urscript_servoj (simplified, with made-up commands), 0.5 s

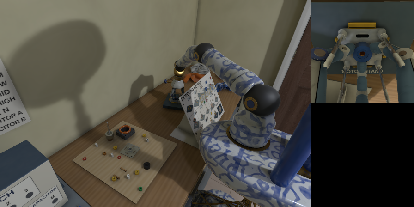R joints 28 70 -14 56 19 54 57, 576 -346 48, 5 1 -100, -19 -98 -2, 27, tips 0 -22 145, 20 11 146, -18 9 145. Torso joints 590. Base. Camera 64 634 681, 49 -69 -53, -82 -58 0
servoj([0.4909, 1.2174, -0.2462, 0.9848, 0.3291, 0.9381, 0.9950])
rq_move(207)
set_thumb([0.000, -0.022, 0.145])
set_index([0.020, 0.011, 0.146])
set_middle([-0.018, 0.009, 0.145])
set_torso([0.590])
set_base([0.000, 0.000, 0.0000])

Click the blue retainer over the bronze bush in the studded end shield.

servoj([0.4917, 1.2254, -0.2455, 0.9790, 0.3299, 0.9354, 0.9953])
rq_move(234)
set_thumb([0.000, -0.011, 0.141])
set_index([0.005, 0.002, 0.139])
set_middle([-0.003, 0.002, 0.138])
set_base([0.000, 0.000, 0.0001])
